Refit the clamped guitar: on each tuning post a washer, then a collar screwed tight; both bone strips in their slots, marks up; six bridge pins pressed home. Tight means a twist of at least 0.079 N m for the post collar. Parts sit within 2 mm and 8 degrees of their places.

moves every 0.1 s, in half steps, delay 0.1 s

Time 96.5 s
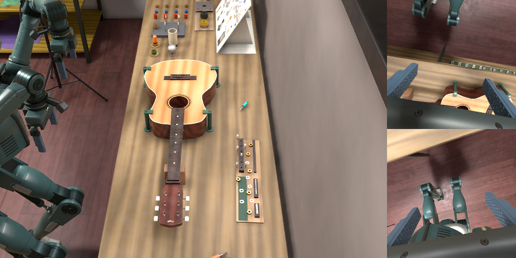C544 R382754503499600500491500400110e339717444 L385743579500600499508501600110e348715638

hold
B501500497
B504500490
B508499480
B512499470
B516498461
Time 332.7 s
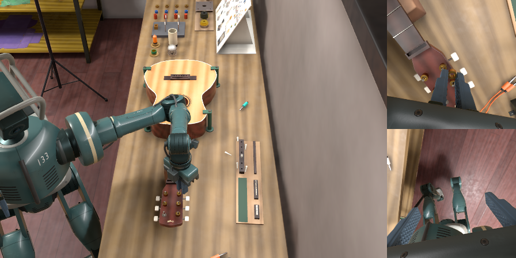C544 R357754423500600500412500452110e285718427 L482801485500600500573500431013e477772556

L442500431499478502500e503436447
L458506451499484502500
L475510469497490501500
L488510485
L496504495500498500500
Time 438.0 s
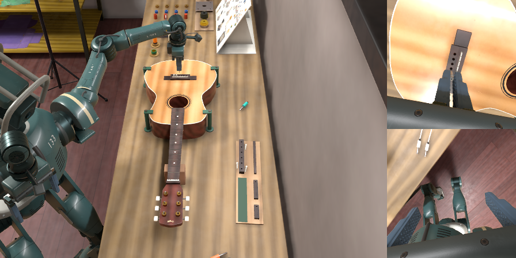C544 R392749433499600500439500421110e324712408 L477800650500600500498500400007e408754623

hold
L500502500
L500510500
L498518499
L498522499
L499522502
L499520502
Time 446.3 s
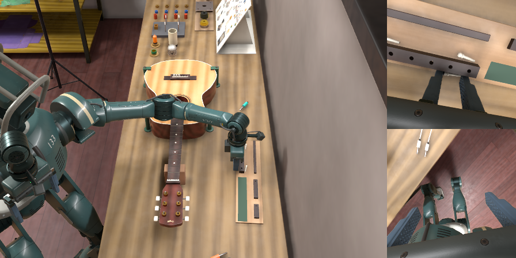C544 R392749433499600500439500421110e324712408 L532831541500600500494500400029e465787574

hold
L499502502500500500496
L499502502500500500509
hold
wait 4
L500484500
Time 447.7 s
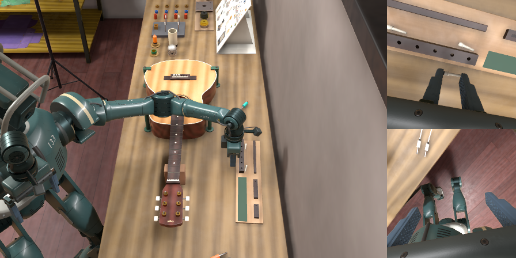C544 R392749433499600500439500421110e324712408 L528825541501600500494500400028e464786578

L491514499
hold
hold
hold
L500514500
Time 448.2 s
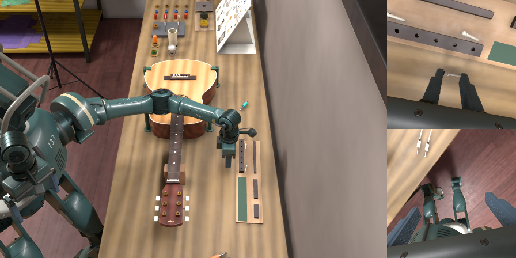C544 R392749433499600500439500421110e324712408 L525827541500600500494500400028e463787581

L500526500
L500528500
L500520500
L500510500
hold
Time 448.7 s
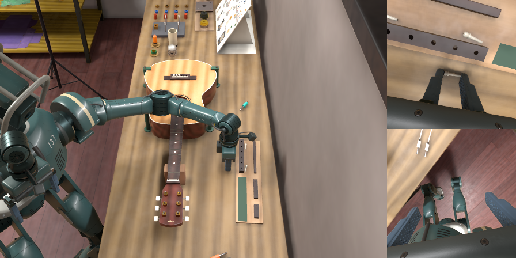C544 R392749433499600500439500421110e324712408 L525832541500600500494500400028e462788582

hold
L500500500500500500510
L500500500500500500506
hold
L500498500
L500488500
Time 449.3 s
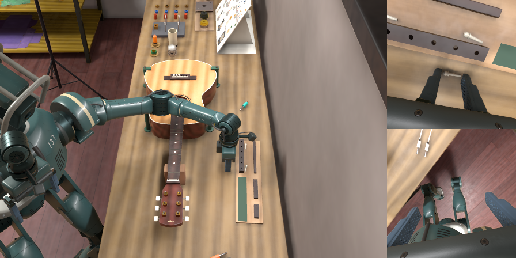C544 R392749433499600500439500421110e324712408 L525832541500600500494500400034e462788582

L500476500
L502466501
L502462501
L500474500
hold
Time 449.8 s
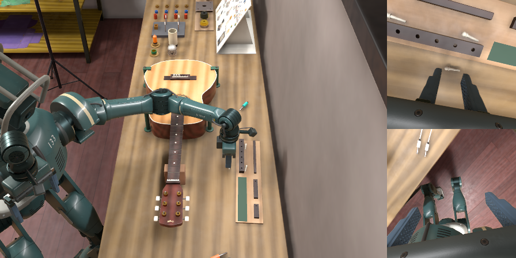C544 R392749433499600500439500421110e324712408 L525826541500600500494500400034e463786581

hold
hold
L500496500502456501483
L502494501500412500500
L505496503501394498500
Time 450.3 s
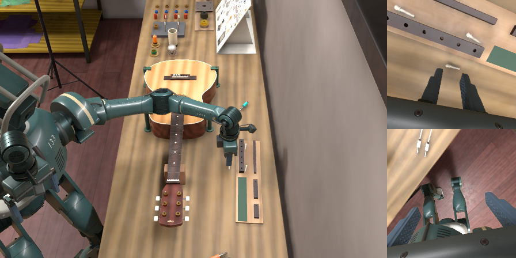C544 R392749433499600500439500421110e324712408 L525824541500600500515500401026e463786581

L505502508501394498500
L504508505500392500500
L504510505500392500500
L502510504500392500500
L502510504501400498500
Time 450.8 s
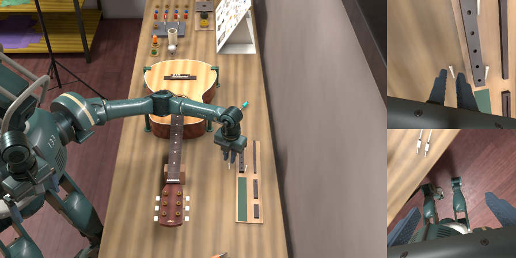C544 R392749433499600500439500421110e324712408 L526825542500600500590500457017e463787580

L501506503501438498500
L500502500500476500500
hold
hold
L500510500500502500497
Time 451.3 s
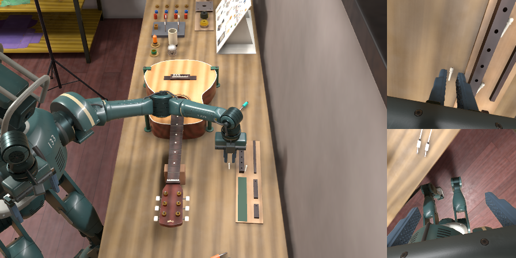C544 R392749433499600500439500421110e324712408 L526826543500600500600500494017e463788580

L500520500
L500524500
L500520500
L500516500
L500512500
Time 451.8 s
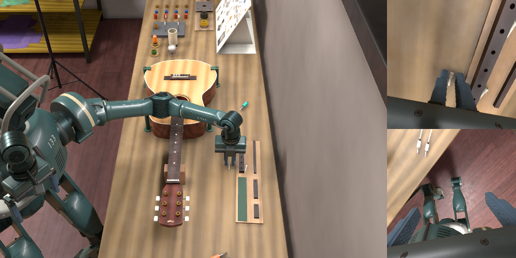C544 R392749433499600500439500421110e324712408 L526831543500600500600500494014e462790580

L500508500
hold
hold
L500500500500500500486
hold
hold
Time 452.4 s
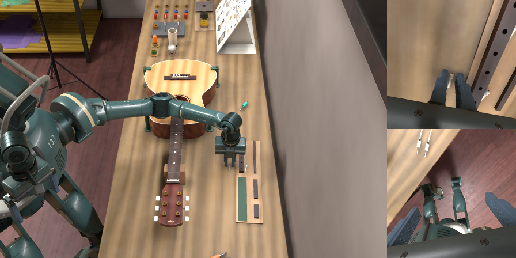C544 R392749433499600500439500421110e324712408 L526832543500600500600500494014e462790580

hold
hold
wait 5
L500480500
L499456502500502500500
L498430511500512500500
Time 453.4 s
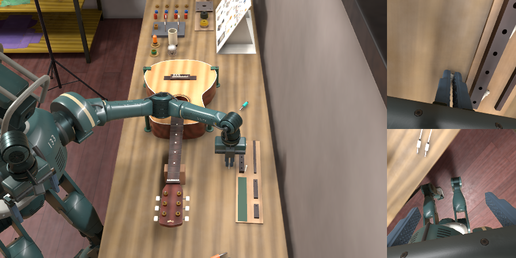C544 R392749433499600500439500421110e324712408 L526831543500600500600500494006e462790580

L494416524500524500500
L483420551500542500500
L475436575500556500500
L473448590499562502500
L472452594501564503500
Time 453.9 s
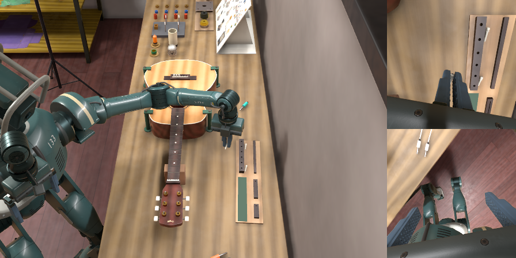C544 R392749433499600500439500421110e324712408 L523812553501600500594499465006e460782587

L472456594502562501500
L470460597502564501500
L469466599500564500500
L469472599500564500500
L469480602502564501500
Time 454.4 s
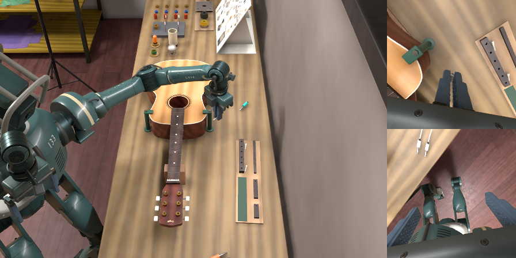C544 R392749433499600500439500421110e324712408 L516802576500600500564500423006e449773603

L469492602501562503500
L470504593501558503500
L475512579500552500500
L484520554500538500500
L492524526500524500500
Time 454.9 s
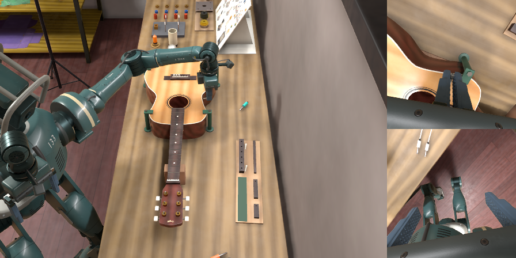C544 R392749433499600500439500421110e324712408 L508799602500600500514500401006e435763614

L497518508500514500500
hold
L500500500500500500500
hold
L500502500501500498507
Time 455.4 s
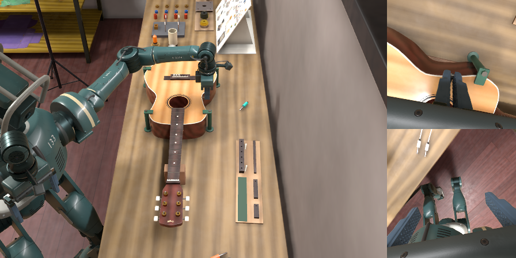C544 R392749433499600500439500421110e324712408 L506803607500600500498500400006e433762615

L499504502500500486500
L497508508500500471500
L496508514500500464500e428478530
L499508516498500463500
L502506518498502463500
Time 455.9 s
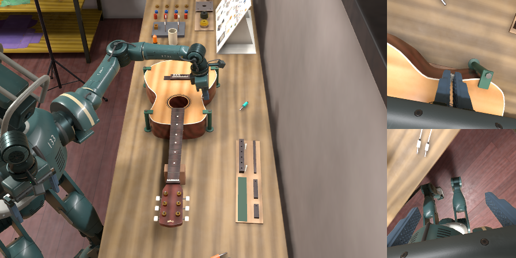C544 R392749433499600500439500421110e324712408 L506805609517599500498501400007e423758619

L501506520500502464500
L501506517500500464500
L502506516500500464500
L503504514500500464500
L501504513498502463500
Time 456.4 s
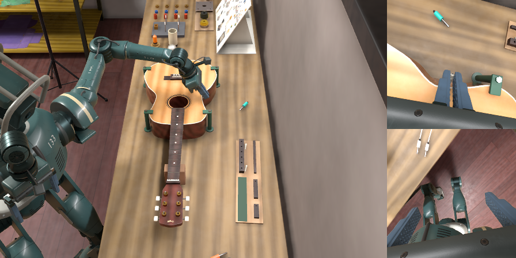C544 R392749433499600500439500421110e324712408 L506807614552586500499501400007e405756624

L501506510498502463500
L502506508500500464500e453526505
L501504506500500464500
L501504503499502466500
L499506502500502478500
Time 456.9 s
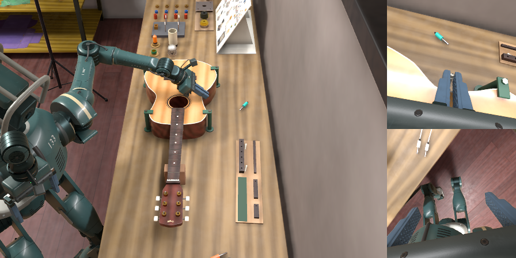C544 R392749433499600500439500421110e324712408 L506809616575566499499500400007e392762626

L496508499
L491504499
L486500500
L484498502
L486496500
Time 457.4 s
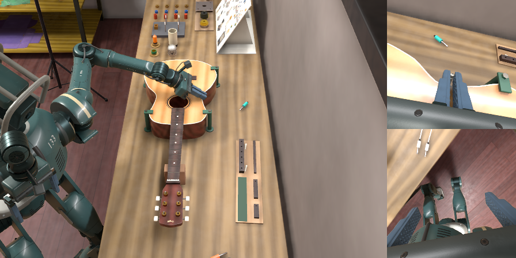C544 R392749433499600500439500421110e324712408 L504810616581559498498500400007e387764626

L483496501
L482496502499498504500
L486500503501498517500
L492502502501500532500
L494504501501500539500
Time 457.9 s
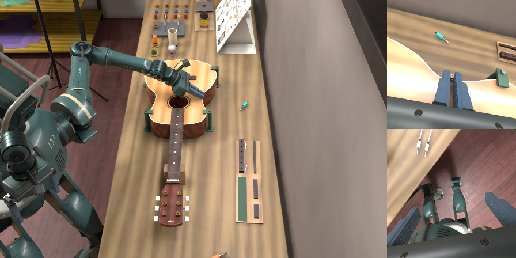C544 R392749433499600500439500421110e324712408 L502809616577564499498500400007e385762625

L494504501501498539500
L494504501502498537500
L494502501501500539500
L493502500501500539500
L493502500501498539500
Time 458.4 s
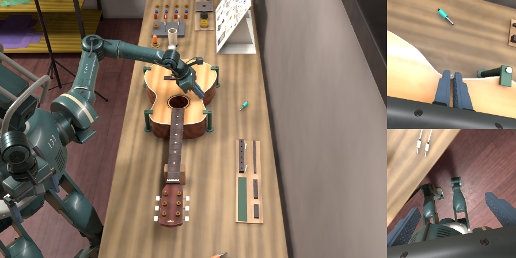C544 R392749433499600500439500421110e324712408 L501809616552586499498500400007e398754624

L493504500501498539500
L493504500500500540500
L493504500501500539500
L493502500501500539500
L493502500500500540500
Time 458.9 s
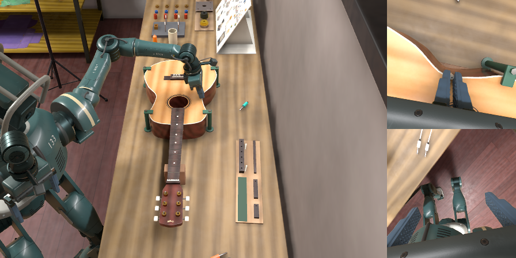C544 R392749433499600500439500421110e324712408 L501809616521598500498501400007e413753621

L491502499499498538500
L491502499501498524500
L491502499
L491502499
hold
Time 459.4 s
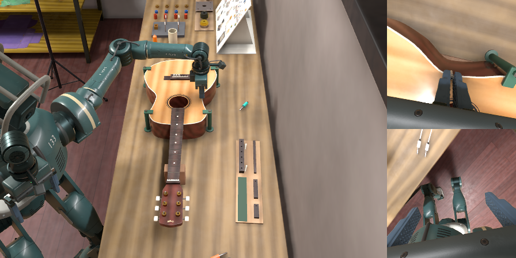C544 R392749433499600500439500421110e324712408 L501809616502600501499501400006e425755618

L500500500
L507498500
L508498498
hold
hold
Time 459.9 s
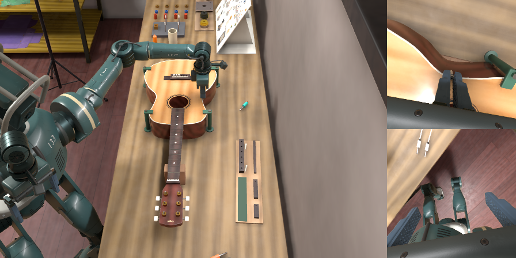C544 R392749433499600500439500421110e324712408 L502809616500600501499501400006e427756617

hold
L500480500
L498460503
L486446522e492500505
L472446544e480492509
L456464567
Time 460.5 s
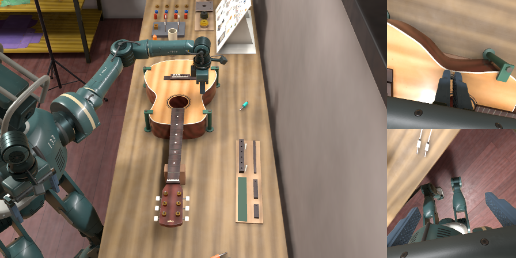C544 R392749433499600500439500421110e324712408 L502803617500600501498501400006e427756617

L448486580499500502500
L443498587
L442502589
L445502581
L454504570
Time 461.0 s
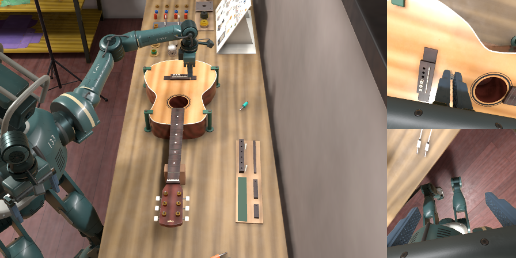C544 R392749433499600500439500421110e324712408 L489797636500600500499500400006e416752621

L468508549
L480512530
L491510513e495510504
hold
L500500500
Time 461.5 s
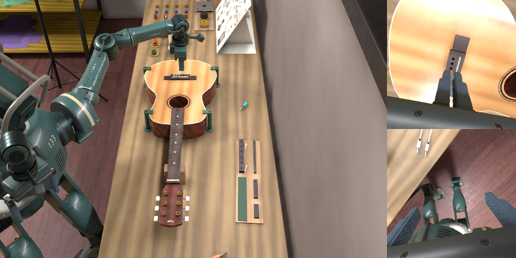C544 R392749433499600500439500421110e324712408 L480800650500600500499500400006e411752622

hold
L500500500
L498510499
L498518499
L497522501
L499522502
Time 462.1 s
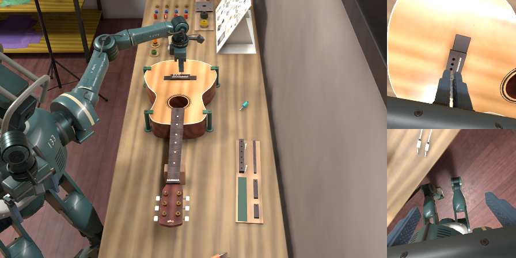C544 R392749433499600500439500421110e324712408 L479801650500600500499500400006e410753622

L498520499
L498516499
L499508502
L500504500
hold
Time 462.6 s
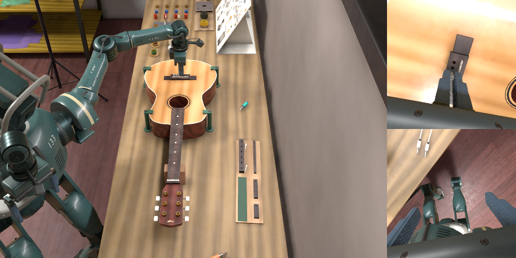C544 R392749433499600500439500421110e324712408 L479806650500600500499500400006e410754623

hold
L500500500500502500510
L500500500500502500508
L500500500500500500500
hold
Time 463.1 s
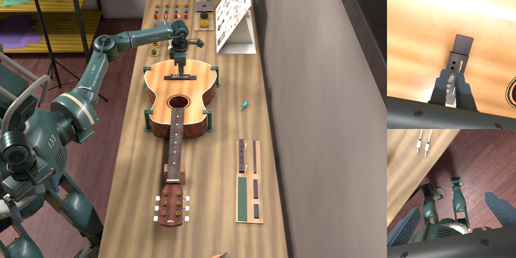C544 R392749433499600500439500421110e324712408 L479806650500600500498500400014e410754623

L500498500
L504488501
L510480499
L508484498
L503494499
hold
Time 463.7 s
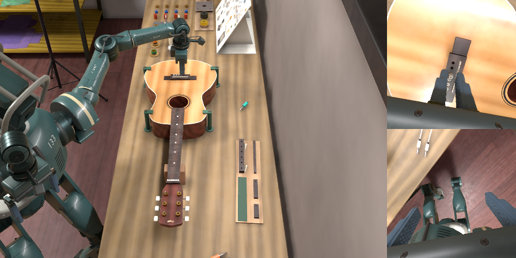C544 R392749433499600500439500421110e324712408 L480803650500600500498500400014e411753622

hold
L500500500500500500486
hold
hold
hold
hold
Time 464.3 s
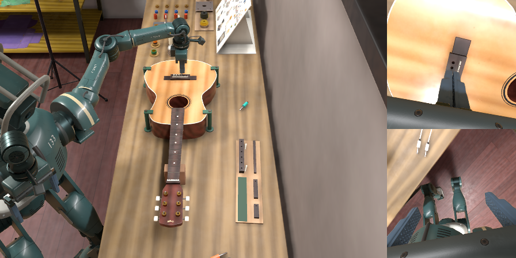C544 R392749433499600500439500421110e324712408 L480803650500600500498500400001e411753622

hold
L500504500
L500512500
L500516500
L500518500
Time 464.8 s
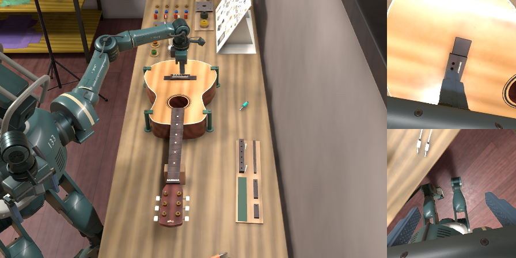C544 R392749433499600500439500421110e324712408 L480805650500600500498500400000e411754622

L500520500
L502522501
L502514501
L503502499
L501496498
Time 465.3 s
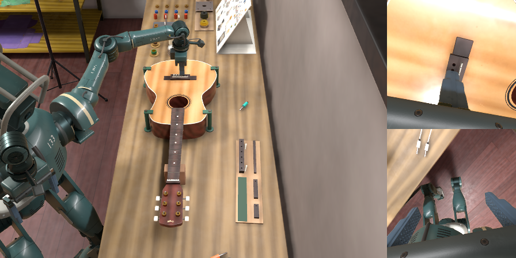C544 R392749433500600501439500421110e324712408 L480807650500600500498500400000e411754622

hold
hold
L500498500
hold
L503492495500500500535
L509478482
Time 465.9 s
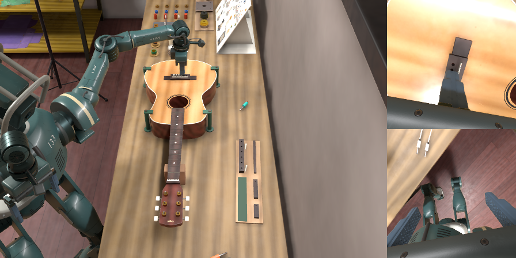C544 R392749433499600500439500421110e324712408 L480806650500600500498500400000e411754622

L522476459500502500500
L538486431500504500500e519502496
L551496411500506500500e530508494
L553502404500506500500e537508491
L553504401500504500500e541510489
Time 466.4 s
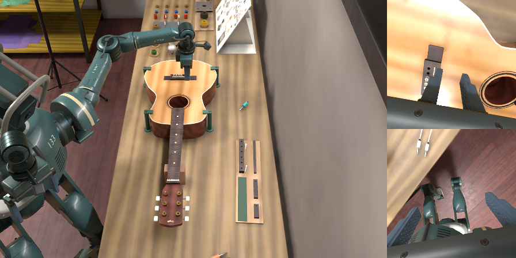C544 R392749433499600500439500421110e324712408 L487802637500600500496500400035e415753621

L553504404500504500500
L555504402498504499500
L553504404498504499500
L553504404498506499500
L552506405500506500500
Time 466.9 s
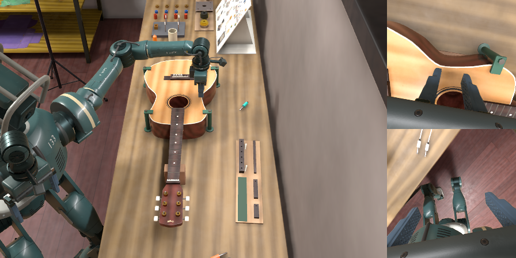C544 R392749433499600500439500421110e324712408 L502802611500600500492500400035e428757617

L553506404500504500500
L555508402500504500500
L553512404498504499500
L552518405498504499500e569560431
L552522405500504500500e561542425
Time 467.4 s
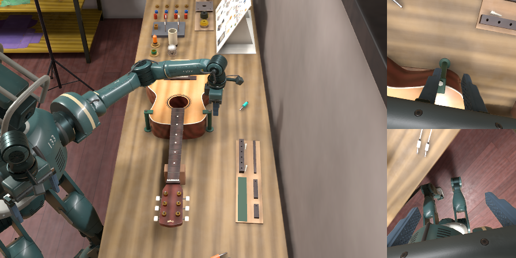C544 R392749433499600500439500421110e324712408 L515804587500600500487500401035e448774604

L552526405500506500500e558534418
L551532407500506500500
L551538407500506500500
L550538409501506498500
L550540409
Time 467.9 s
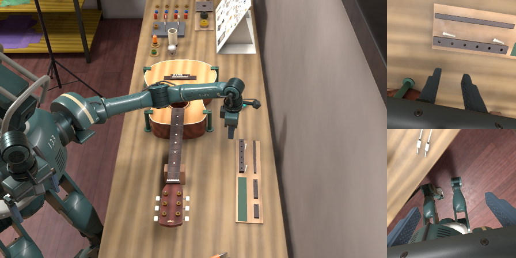C544 R392749433499600500439500421110e324712408 L530811560499600500482500402035e463782582

L547538414500504500500
L543536420500504500500
L533532438499504497500
L522528462499504497500
L512520482
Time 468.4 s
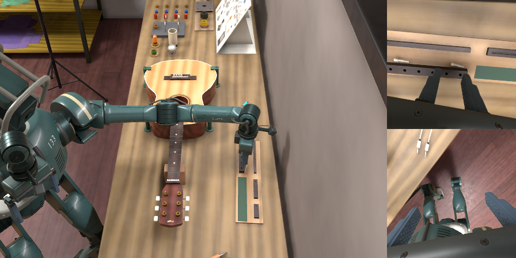C544 R392749433499600500439500421110e324712408 L541821538499600500478500402035e470781558

L504508493
hold
hold
L500500500
L500502500500498500500
L498510503500486500500
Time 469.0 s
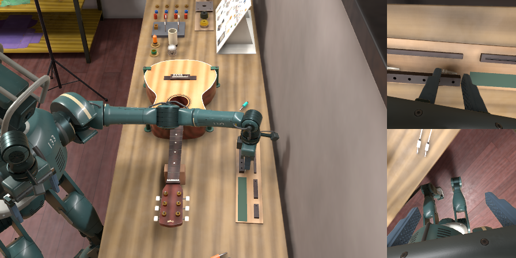C544 R392749433499600500439500421110e324712408 L543823536500600500477500403035e471780554

L496518507500476500500
L498528506500478500500
L499530502500486500500
L498528499
L500520500500498500500
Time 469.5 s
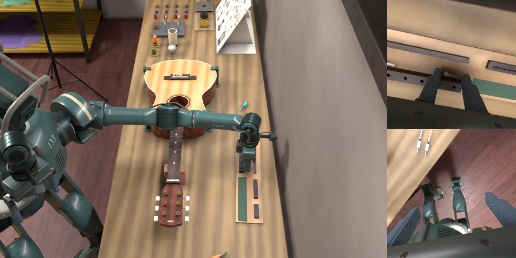C544 R392749433499600500439500421110e324712408 L542828537500600500492500400035e470783556

hold
hold
hold
L500502500500500500497
hold
L500502500500500500497
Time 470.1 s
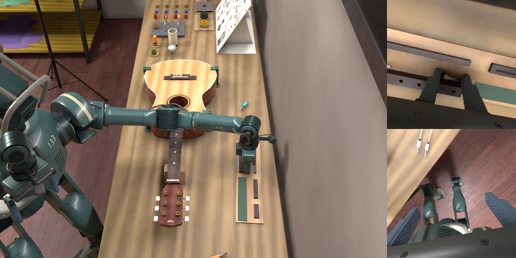C544 R392749433499600500439500421110e324712408 L542830537500600500493500400032e470784556

hold
L500502500500500500497
hold
hold
L500502500502500501496
